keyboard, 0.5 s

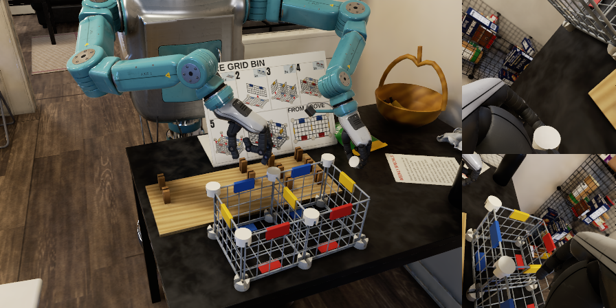R 44 483 739, 4 100 -2, 92 -4 -38, 33, tips 15 13 124, 15 80 125, 6 43 74. L 349 617 924, 16 98 9, -48 0 88, 15, tips 15 -26 124, 15 -67 125, 6 -45 63. Camera 681, 0 54 84, 100 0 0

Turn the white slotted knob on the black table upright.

L> d1 s2 k9 e1 j17 x15
